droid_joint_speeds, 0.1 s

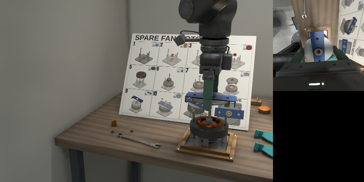R joints -57 16 107 0 56 -34, 305 255 138, 0 0 -100, 100 1 0, 99. Torso joints 435. Base. Camera -423 157 383, 88 37 -30, 38 -92 -2

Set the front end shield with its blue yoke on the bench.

[-0.06, -0.01, -0.25, 0.00, 0.26, 0.06, 0.19, -0.001, 0.000, 0.000, 0.00]
